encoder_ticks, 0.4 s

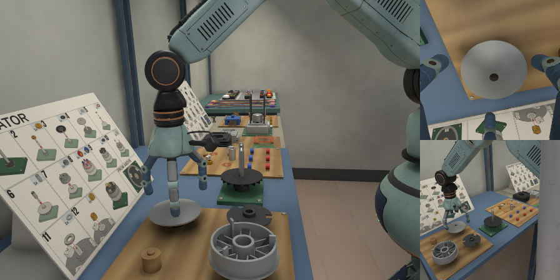R joints -36 39 85 -6 50 -26, 448 337 68, 0 -1 -100, 42 91 -1, 118, tips 0 -67 146, 58 33 147, -58 34 147. Torso joints 287. Base. Camera 97 788 342, 48 -83 -27, -87 -49 -4
1637,2493,3020,1984,2619,1758,118,0,-67,146,58,33,147,-58,34,147,287,0,0,2048

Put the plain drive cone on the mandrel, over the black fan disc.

1633,2503,3010,1985,2614,1760,119,0,-67,146,58,34,147,-59,33,147,287,0,0,2048
